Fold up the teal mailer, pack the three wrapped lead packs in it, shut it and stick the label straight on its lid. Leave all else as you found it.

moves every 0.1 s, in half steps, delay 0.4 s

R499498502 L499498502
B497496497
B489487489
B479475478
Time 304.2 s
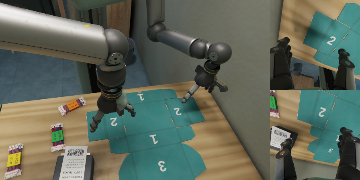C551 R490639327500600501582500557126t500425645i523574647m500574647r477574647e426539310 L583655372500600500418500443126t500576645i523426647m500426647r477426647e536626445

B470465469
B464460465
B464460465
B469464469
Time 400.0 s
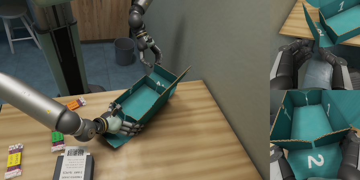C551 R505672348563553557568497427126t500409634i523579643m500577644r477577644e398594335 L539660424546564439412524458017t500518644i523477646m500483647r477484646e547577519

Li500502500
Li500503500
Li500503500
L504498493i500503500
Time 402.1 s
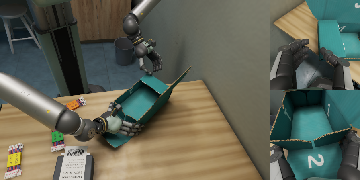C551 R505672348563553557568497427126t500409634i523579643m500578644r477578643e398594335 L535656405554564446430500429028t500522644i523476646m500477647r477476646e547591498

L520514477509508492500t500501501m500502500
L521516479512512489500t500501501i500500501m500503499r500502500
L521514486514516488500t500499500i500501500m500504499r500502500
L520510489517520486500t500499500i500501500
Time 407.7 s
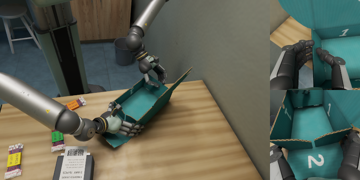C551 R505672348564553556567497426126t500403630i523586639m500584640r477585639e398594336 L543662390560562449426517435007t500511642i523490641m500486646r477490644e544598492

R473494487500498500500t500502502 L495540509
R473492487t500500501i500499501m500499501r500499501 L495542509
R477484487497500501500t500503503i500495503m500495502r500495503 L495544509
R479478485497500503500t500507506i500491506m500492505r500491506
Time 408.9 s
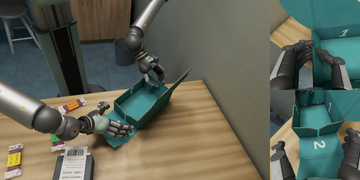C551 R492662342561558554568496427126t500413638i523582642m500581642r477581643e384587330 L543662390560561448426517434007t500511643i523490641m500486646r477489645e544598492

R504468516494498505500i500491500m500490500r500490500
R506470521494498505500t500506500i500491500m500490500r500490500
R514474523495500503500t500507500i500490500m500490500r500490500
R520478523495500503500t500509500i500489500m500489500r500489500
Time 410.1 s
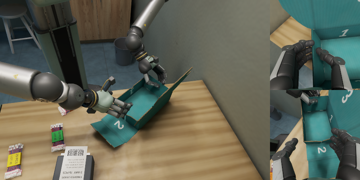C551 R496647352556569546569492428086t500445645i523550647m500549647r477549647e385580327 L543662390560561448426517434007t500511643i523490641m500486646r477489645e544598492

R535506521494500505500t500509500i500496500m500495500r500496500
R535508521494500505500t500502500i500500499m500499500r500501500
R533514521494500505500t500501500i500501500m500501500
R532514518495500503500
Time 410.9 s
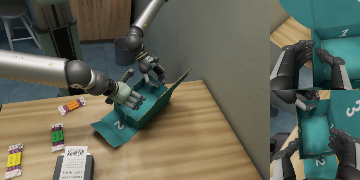C551 R510650361552576540569490429078t500451645i523547646m500547647r477547647e401580330 L543662390560561448426517434007t500511643i523490640m500486646r477489645e544598492

R526526518492500504500
R525526520494500505500
R517536514e525508514
R508550507
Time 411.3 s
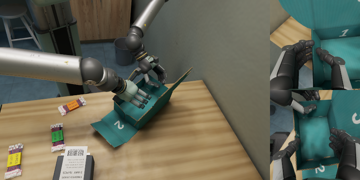C551 R515654365550579537570489429079t500450645i523548647m500548647r477548647e409582333 L543662390560561448426517434007t500511643i523490640m500486646r477489645e544598492

R506558502
R503560503
R503548503
R496540505
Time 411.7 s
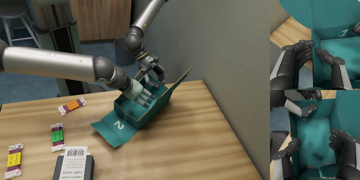C551 R519660369548581534570489430079t500450645i523548647m500548647r477548647e414583335 L543662390560561448426517434007t500511643i523490640m500486646r477489645e544598492

R496530507
R496526505t500498499
R495522503 Li500495506m500508498r500503499
hold
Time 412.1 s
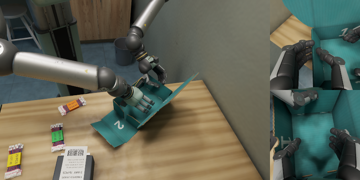C551 R520671368547581535570489429078t500452645i523548647m500548647r477548647e417588339 L543663390560561448426517434007t500511643i523491640m500486646r477489645e544598492

Rt500497499
L495536511
hold
Rr500502502 L495542511t500495498m500507498
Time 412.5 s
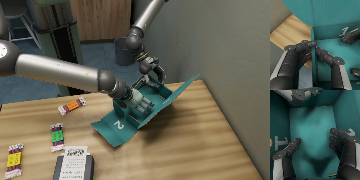C551 R521673368548581534570487430078t500452645i523548647m500548647r477547646e416589340 L543663390560561448426517435005t500509642i523496639m500485646r477489645e544599492

R492520506 L495548511i500494506r500502499
Rt500497499r500503502 L494550513t500496499r500502500
hold
Rt500496499
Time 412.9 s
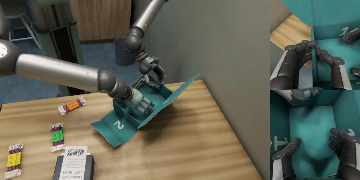C551 R521673368548581533570487430078t500451645i523548647m500548647r477547646e417589340 L543663390560561448426517435005t500509642i523497639m500486646r477489645e544599492

Lm500507499
Rt500495499r500504501 L494548513t500497499i500493507m500506499
L494536513t500498499r500501500
Rt500494499r500505501 L494518513t500499500i500492507m500505499
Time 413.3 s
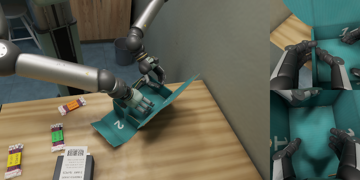C551 R521673368549581533570487430078t500452645i523548647m500548647r477546646e417589340 L543664389560560448426516434006t500509642i523497638m500485646r477489645e543599492

L495514511
Rr500506502
Rt500495500 Lm500506498
Rr500507502 Lt500498499i500493505
Rr500508501 Lr500501500
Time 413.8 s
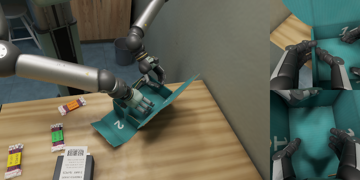C551 R521673368549581533570487430079t500451645i523548647m500548647r477546646e416589339 L543663390559562449426517435007t500510643i523496640m500485647r477489646e544599493

hold
Rr500508501 Lt500498499
Rr500509501
Lt500497499m500507498r500502499
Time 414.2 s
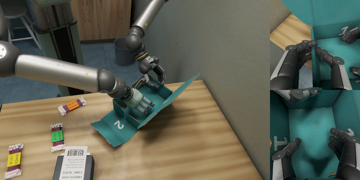C551 R521673368549581533570486429079t500450645i523548647m500548647r477546647e416589339 L543663390559563449426517435008t500510643i523496640m500485647r477489646e544599493

L497520510t500489495i500497503m500511496r500506497
Rt500495499r500510500 L497526510t500480489i500502502m500516494r500511496
Lt500476485i500504500m500518492r500513494
L495526509t500477486m500518493r500512495
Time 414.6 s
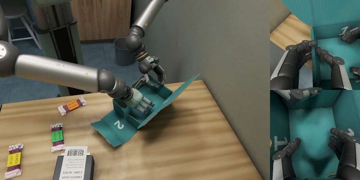C551 R521673368549581533570487429079t500450645i523548647m500548647r477546647e416589339 L543663390559563449426517435008t500510643i523497641m500485647r477489646e544599493

Rr500510500 Li500504501
Li500503501
Rr500511500 Lm500518492
hold
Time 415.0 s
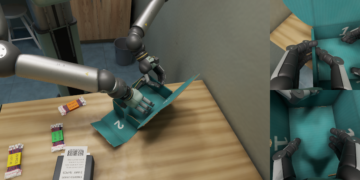C551 R521673368549581533570487430079t500451645i523548647m500548647r477547647e416589339 L543663390559562449426517435004t500508643i523498640m500487647r477491645e543599493

hold
L495532509t500480488i500501501m500517493r500511495e496504505
L495538509t500483491i500499503m500514495r500508497e495508503
L495538511t500487493i500496503m500513495r500507497e494510505
Rr500508501 L496536511t500490496i500494504m500513496r500507498
Lt500491496i500493504m500513496r500507498
Rr500507501 Lt500492497m500512496r500506498
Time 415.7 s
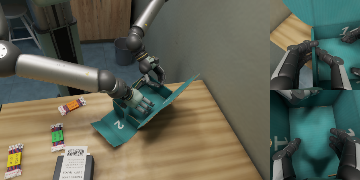C551 R521673368548581533570487430079t500451645i523548647m500548647r477550646e416589340 L543664390559562449426517435003t500507642i523502640m500486647r477490645e544599492

Lt500493497i500492504
R492520506501500503500 L498542512t500494498m500511497r500505499
Rt500494498r500506500 L498548512t500495498i500492505
L498548514i500491506m500511497
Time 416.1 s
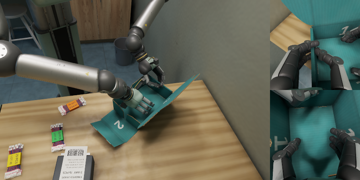C551 R521673368548581533570487430079t500451645i523548647m500548647r477550647e416589340 L542664389559562449426517435004t500506642i523501640m500485647r477489646e544599492

Rr500505500 L498548514
R492520506 Lt500496499m500511497
Rr500504501
Rt500499500i500498500m500498500r500501501 Lm500510497
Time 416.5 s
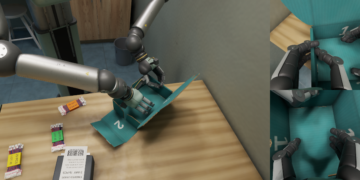C551 R521673368548581533570487430079t500450645i523548647m500548647r477550647e417589340 L542664389559562448426517435005t500506642i523501639m500484648r477488646e543599492

R492520506i500499500m500499500r500501500
R492520504t500506500i500497500m500497500r500497500
R495520503t500512499i500495500m500494500r500493500
Rt500516499i500493500m500492500r500490501
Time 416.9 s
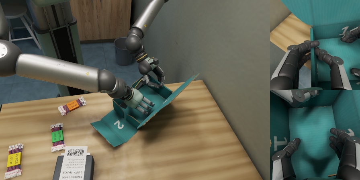C551 R521673368549581533570487430080t500450645i523548647m500548647r477550647e417589340 L543664389560561448426517435005t500507642i523502639m500484648r477488646e543599492

Rt500514499i500493500m500493500r500489501
R498518499t500513498i500491499m500492499r500485500
Rt500512498i500491499m500492499r500482500
R498518499t500510498i500491499m500491499r500481500
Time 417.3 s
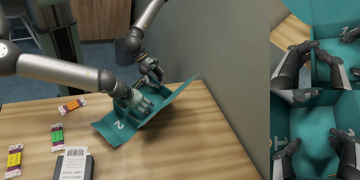C551 R521673369548581534570487430069t500456645i523544647m500543647r477551646e417590340 L542664389560561448426517435005t500507642i523502639m500484648r477488646e543599492

Rt500492502i500501501m500502501r500488501
Ri500504501r500486501
Rr500484501
Rt500493501r500482501
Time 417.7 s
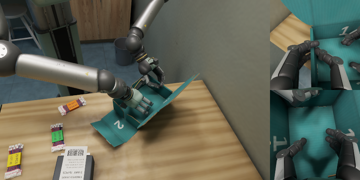C551 R521673368549581532570485430045t500471643i523534646m500534646r477549646e416590340 L542664389560561448426517435005t500507642i523502639m500484648r477488646e543599492

R504502499500500500500t500493501r500480500 L504502499500500500500
Rt500493501r500478500
Rr500482499
Rt500496500 Lt500497498r500505498
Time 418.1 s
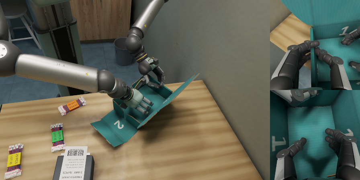C551 R522673368550581532570485430052t500466645i523536647m500536647r477547646e416590340 L542664389560561448426517435005t500507642i523502639m500484648r477488646e543599492

Rt500498500
R492508504t500501500r500491499 L497506501
R490514505505500506500t500503500r500493499
R486520506508502509500r500494499
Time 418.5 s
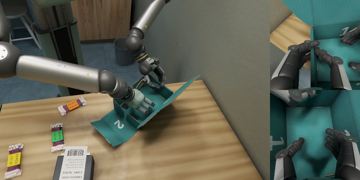C551 R523672367551581531569483430059t500460645i523537647m500537647r477534647e416590339 L543664389560561448426517435005t500507643i523501640m500484648r477488647e544599491

R486522506r500494499
R486524504r500493499
hold
Rr500493500 Li500492504
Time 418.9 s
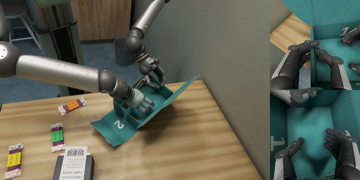C551 R523672368550581532569485430059t500460645i523537647m500537647r477534647e416590340 L543664389560561448426517435005t500507642i523501640m500484648r477488647e544599491

R487522502506502506500
L497510501t500497499i500491504
L497518501t500498499
Rr500492501 L497524501m500509497r500504498
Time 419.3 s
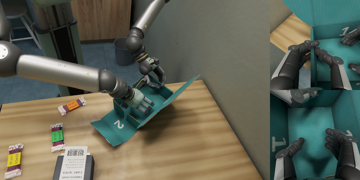C551 R523673368550581532569485429058t500461645i523537647m500537647r477536646e416590340 L543664389560561448426517435005t500507642i523501640m500484648r477488647e544599491

L497530503i500490506
L497536503
Rr500491501 L497542503
L496544505r500505499
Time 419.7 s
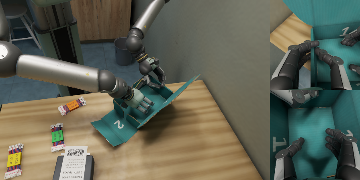C551 R522672368550580532569485429058t500461645i523537647m500537647r477538646e416590340 L543664389560560448426517434005t500507642i523502639m500484648r477488646e543600491

R492522498r500490501
Li500489506
Rr500489500
Rr500489500
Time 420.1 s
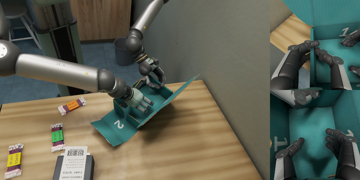C551 R522672369550580532569485429058t500461645i523537647m500537647r477539647e416590340 L543665389561559447427516434006t500507642i523502639m500483648r477487646e543600490

Lt500498499i500490506
Rr500489500 L496530505t500493496i500492505m500513495r500509497
L496518505t500492496i500494504m500513496e501496509
Rr500489500 L496506505t500497499i500498502m500505499r500503499
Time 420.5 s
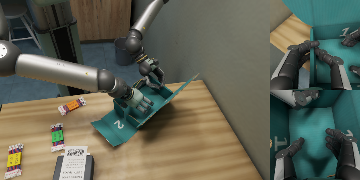C551 R522672368550580532569485429058t500461645i523537647m500537647r477538647e416590340 L543665388561559447427516434006t500507642i523502639m500483648r477487646e543601490

Rt500501499i500499500m500499500r500492500 L496494505t500501500i500499500m500499500r500499500
Rt500505500i500495500m500495500r500495501 L494482505t500501500r500498500
Rt500508500i500492500m500492500r500493501 L494474505i500500499r500499500
Rt500511500i500490500m500489500r500490501 L496470505i500499500
R485520502t500503500i500499500m500499500r500498501 L496472505t500500499m500499500r500499500
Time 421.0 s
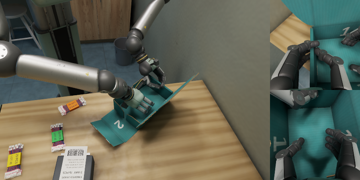C551 R523672368550580532569485429057t500461645i523537647m500537647r477535646e416590340 L543665389560561448426517435006t500507642i523502639m500483648r477487647e544599491

R485504500t500511497i500494499m500495499r500490500 L492470506t500504500i500495501m500496500r500496500
R485482495t500522493i500489497m500489497r500482498 L486468504t500504501i500494503m500501499r500499500
R485464489t500530488i500483495m500483495r500477495 L484474499504508501500t500509502i500488506m500499499r500497500
R484454485t500524490i500485496m500485496r500482496 L481484492510518503500t500512502i500484506m500497499r500494500
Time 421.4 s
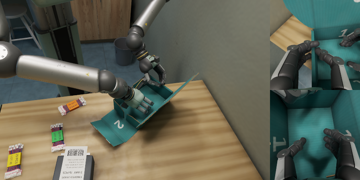C551 R522672368550580532569485429041t500469645i523529647m500528647r477536646e416590340 L543659390560561448426517435008t500508642i523501638m500482648r477486647e545597493

R480458483t500487505i500505502m500506502r500503502 L481492492511522504500t500514502i500482505m500493500r500491500e472524558
R479460481t500481509i500509504m500509504r500507504 L483494493513524504500t500514502i500483503m500491500r500489500e467532546
R474460477499514502500t500478508i500512503m500512503r500510503 L485496489513528504500t500514501i500485501m500489500r500488500e455548532
R466460473499528504500t500488503m500506501e457484476 L485498489515530505500t500513500i500486500m500489499r500488500e447560515
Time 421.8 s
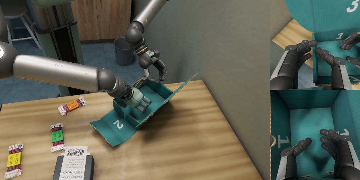C551 R520669367548581533569488428014t500487640i523519644m500519644r477521645e414588338 L541654390558562448424517437013t500512643i523494641m500481647r477484647e545596495

R460460473499536504500e453486477 L483494488513532504500t500512500i500488500m500490500r500490500e447560494
R451456468497544503500r500502500e443490480 L482494484513538504500m500493500e458552474
R440454465497552501500e433492481 L479498479515544505500e483532455
R427464465500556500500e425496485 L480502477515550505500
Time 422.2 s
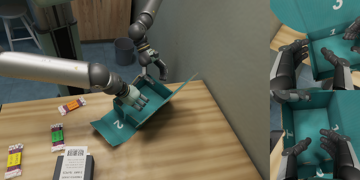C551 R515659362549582529563489423029t500477645i523524646m500524646r477523647e405583332 L537653387544570444412520456041t500529645i523472646m500470647r477470647e535606505

R420478469501558498500e421520499 L480508477515552505500
R429490478499548496500e421568524 L485510481511544505500t500501500
R442498484500538494500e432606552 L488510484505534504500
R446502485499534496500e441616570 L491510487503530503500
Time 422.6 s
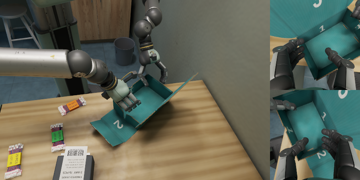C551 R504649354555583510533489406035t500473645i523526646m500526646r477526647e390581328 L533652383524577441403520486058t500538645i523463646m500462647r477463647e531612499

R442504484500536494500e441610582 L491512487503532503500
R432508483501542490500e425588586 L488514484503538505500
R426512483499546489500e413562580 L487516481501542504500e514486467
R435516486499540489500e413540572 L491512482499538504500e513486471
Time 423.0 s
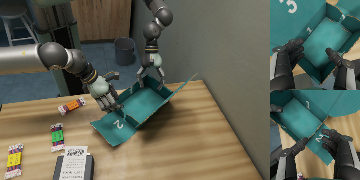C551 R489648349558581490499489401035t500473645i523526646m500526646r477526647e374600337 L529655379504582442403517518059t500539645i523463646m500462647r477462647e535610493

R449522495499532489500e419528565 L493512487499530504500e508494473
R456524499499528489500e424514556 L493510489496526505500e504498472
R460524500499528489500e431494535 L493512489497524503500
R464524501499526489500e446480513 L494518492499516502500
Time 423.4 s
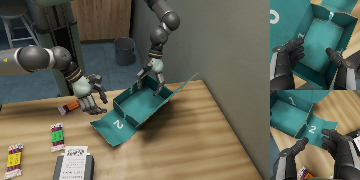C551 R477649345558578475472490405035t500473645i523526646m500526646r477526647e362613351 L527658375487582445410514542059t500539645i523463646m500462647r477462647e536609488

R470526503499522489500e466482502 L497526497
R472528502500520487500e481494509 L498528499
R474526502500522487500e490512526 L496532501
R474524502499522489500e496524539 L496542501
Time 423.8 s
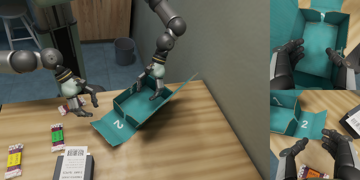C551 R467654344557573462451493413035t500473645i523526646m500526646r477526647e345616362 L526660373474581447421513559059t500539645i523463646m500462647r477462647e538607483

R479520502499516491500e500522534 L497546501
R489510501e502510515 L499538502
R498502499499504497500 L498526499
L497526501
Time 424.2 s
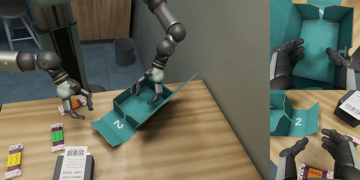C551 R461660345556568452436499423035t500473645i523526646m500526646r477526647e339616368 L525668372472581449422512562059t500539645i523463646m500462647r477462647e536610482

R500500500 L496530505
L496530505r500497502
Lr500496503
hold
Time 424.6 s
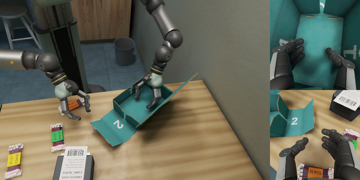C551 R459662344555566448431500427035t500473645i523526646m500526646r477526647e339617370 L525674371473581447422513561059t500539645i523463646m500462647r477464645e534611482

Lr500495504
Lt500501500
Lr500494504
R501500496 Lt500501501r500493504
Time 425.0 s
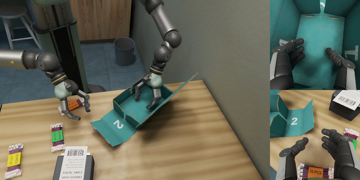C551 R458662344555565448431500427035t500473645i523526646m500526646r477526647e339617370 L525674371474580447422515561059t500539645i523463646m500462647r477464644e534611482

Lr500492504
R503500497
Lr500491504
Lr500490504
hold
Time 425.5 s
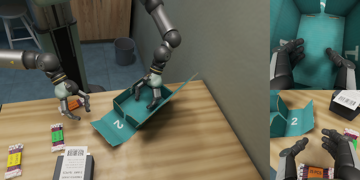C551 R458662344555565448431500427035t500473645i523526646m500526646r477526647e339617370 L525674371474581447422515560060t500539645i523463646m500462647r477465645e534612482

R514506490 Lr500489504
R528514477 Lr500488504
R537518469498500499500 Lt500502500
R539520470e530512492 Lr500487503
R539518470
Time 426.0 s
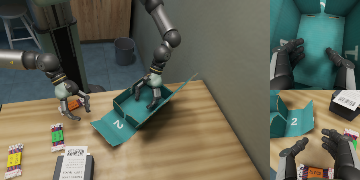C551 R459662344555565448431500427035t500473645i523526646m500526646r477526647e340617370 L525674371475581446422516560059t500539645i523463646m500462647r477465646e534612482

R538518472 Lr500486503
R531514489 Lr500485503
R525506508t500501500m500499500r500499500
R521502519t500505500i500496500m500496500r500495500 Lt500503499r500484502
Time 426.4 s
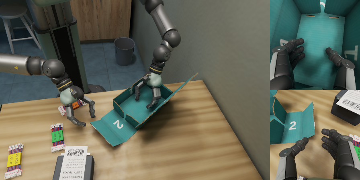C551 R465666339555565448431500427035t500473645i523526646m500526646r477526647e345620369 L525674371475581446422516560059t500539645i523463646m500462647r477465647e534612483

R519500520m500495500
R519500519t500505500i500501500r500495500 Lr500483502
R523502522500498500500t500505500i500499500m500495500r500495500
R521502519t500505500i500501500m500495500r500495500
